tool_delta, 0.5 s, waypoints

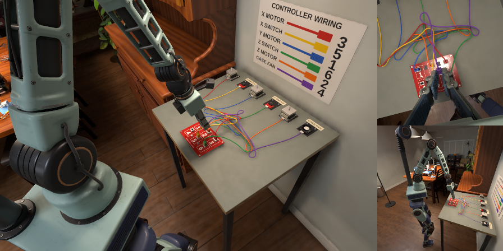R -14 575 536, 26 95 14, 48 -1 -87, 11. Base. Camera 1507, -9 73 68, 99 12 0

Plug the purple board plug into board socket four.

R469444519500544501489 B500500500
